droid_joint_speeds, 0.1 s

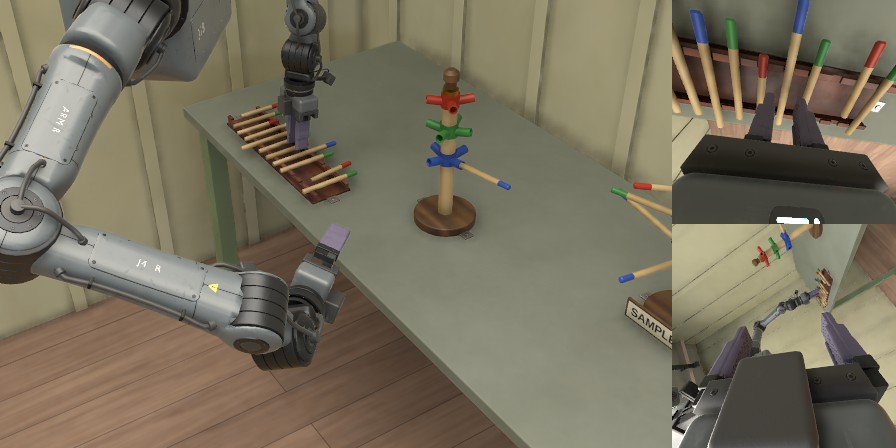R joints -35 72 7 105 -47 57 126, 309 -307 331, 11 98 -18, -33 -13 -93, 94. L joints 50 84 -125 109 -20 -18 -39, 114 450 65, -8 -7 -99, 64 -77 0, 27. Torso joints 539. Base. Camera 494 -1316 1156, -13 79 -59, 99 14 -3

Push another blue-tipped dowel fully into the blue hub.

[-0.01, 0.00, 0.01, 0.00, 0.00, 0.00, 0.00, 0.00, -0.10, -0.16, -0.03, -0.16, 0.14, 0.03, 0.03, 0.72, -0.001, 0.000, 0.000, 0.00]
